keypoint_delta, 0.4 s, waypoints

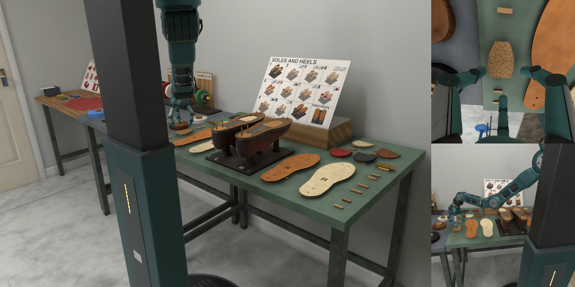R -205 488 1612, 0 100 0, 31 0 -95, 71, tips 0 -44 153, 38 22 152, -38 22 152. Base. Camera 553, -2 35 94, 100 6 0

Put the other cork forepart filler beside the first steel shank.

R506531514498499504501499495t500500500i500500500m500500500
